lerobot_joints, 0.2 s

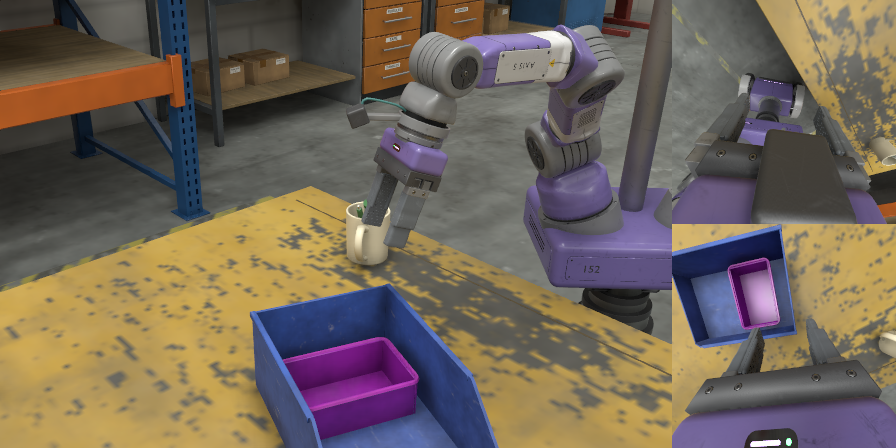R joints -12 49 -89 57 -143 -74 12, 502 -523 222, 14 -31 -94, -91 -42 0, 60. L joints -37 33 -1 76 -16 84 40, 428 -41 241, 0 0 -100, 0 -100 0, 94. Torso joints 102. Camera 1383 -552 648, -90 -4 -43, -4 100 0
{"right_j1.pos": -12.3, "right_j2.pos": 49.2, "right_j3.pos": -88.8, "right_j4.pos": 57.2, "right_j5.pos": -142.9, "right_j6.pos": -74.3, "right_j7.pos": 12.2, "right_grip.pos": 64, "left_j1.pos": -37.5, "left_j2.pos": 32.6, "left_j3.pos": -0.8, "left_j4.pos": 75.6, "left_j5.pos": -15.6, "left_j6.pos": 84.3, "left_j7.pos": 40.0, "left_grip.pos": 100, "t1.pos": 102.4}

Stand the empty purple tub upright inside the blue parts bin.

{"done": true}
